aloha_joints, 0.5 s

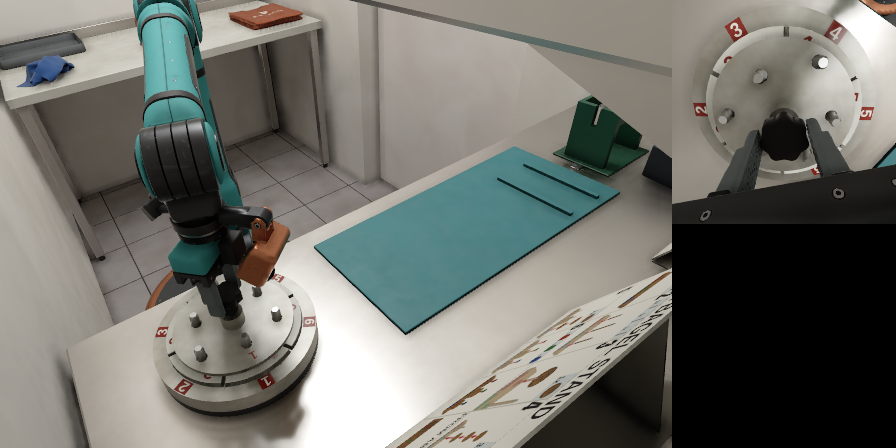R joints 22 -11 110 0 81 -59, 506 -182 113, 0 0 -100, -60 80 0, 46. Camera 982 -316 583, -64 46 -61, 63 77 -7
[0.389, -0.192, 1.916, -0.002, 1.419, -1.035, 0.42]

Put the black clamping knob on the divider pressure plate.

[0.391, -0.192, 1.919, 0.003, 1.417, 0.194, 0.33]
